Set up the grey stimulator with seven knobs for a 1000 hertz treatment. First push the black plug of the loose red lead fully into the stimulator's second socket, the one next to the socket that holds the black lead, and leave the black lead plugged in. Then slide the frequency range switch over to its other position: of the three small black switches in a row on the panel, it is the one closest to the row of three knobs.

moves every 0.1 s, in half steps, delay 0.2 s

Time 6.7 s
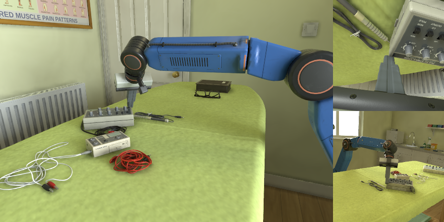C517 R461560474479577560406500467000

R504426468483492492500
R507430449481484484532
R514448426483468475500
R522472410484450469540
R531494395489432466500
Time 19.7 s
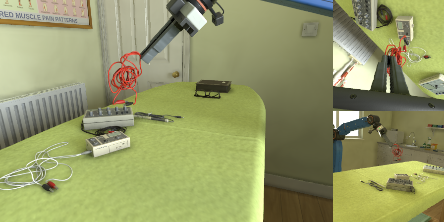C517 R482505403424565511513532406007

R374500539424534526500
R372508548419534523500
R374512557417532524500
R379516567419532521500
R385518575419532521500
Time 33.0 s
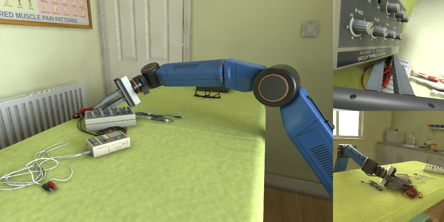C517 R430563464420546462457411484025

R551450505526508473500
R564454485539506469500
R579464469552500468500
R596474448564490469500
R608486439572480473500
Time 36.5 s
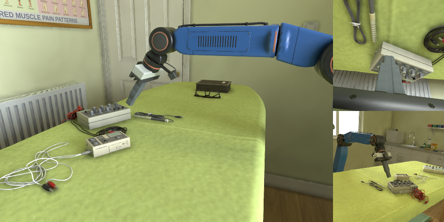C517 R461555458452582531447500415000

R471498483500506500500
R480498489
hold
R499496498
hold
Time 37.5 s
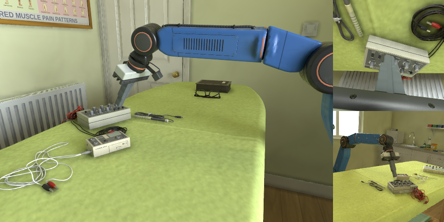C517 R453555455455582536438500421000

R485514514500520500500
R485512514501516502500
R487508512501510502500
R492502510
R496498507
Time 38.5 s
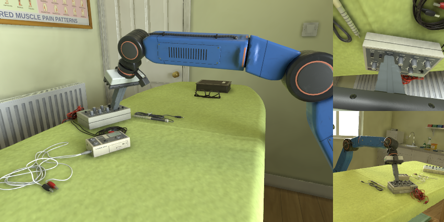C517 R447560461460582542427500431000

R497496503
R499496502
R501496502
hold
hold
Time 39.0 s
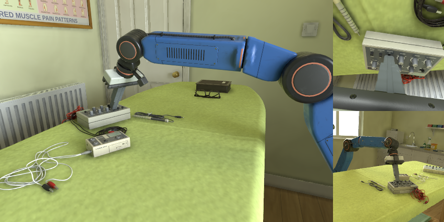C517 R446560461461582542427500431000

hold
R503492497
R507488494500500500510
R517476485
R526464475500500500530
R539450461
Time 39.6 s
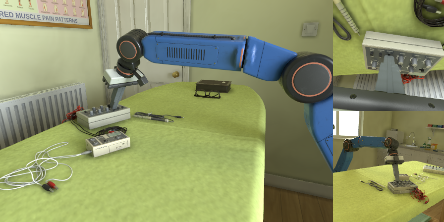C517 R448558460461582541427500431000

R547442451500500500540
R555434442500500500520
R559430439500500500520
R557434442
R549444450
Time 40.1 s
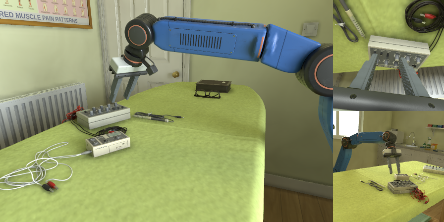C517 R458546449460582542427500431060

R537460466
R523472477
R512484489
hold
hold
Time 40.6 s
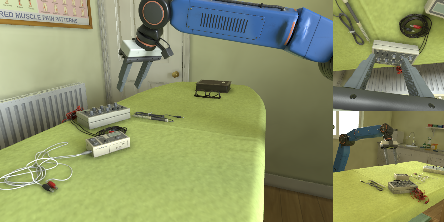C517 R467535440460582542427500431060

R504496499
hold
hold
hold
hold
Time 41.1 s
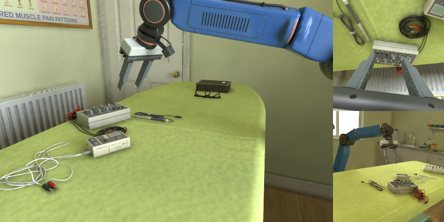C517 R467535439461582542427500431060

hold
hold
hold
hold
hold
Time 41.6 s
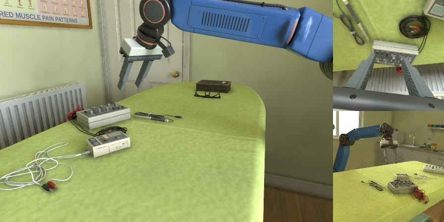C517 R467535439461582542427500431060

hold
hold
hold
hold
hold
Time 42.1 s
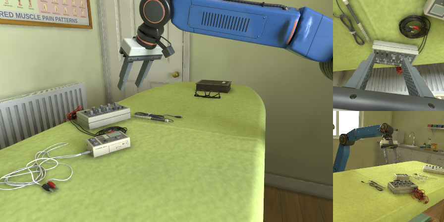C517 R467535439461582542427500431060

done
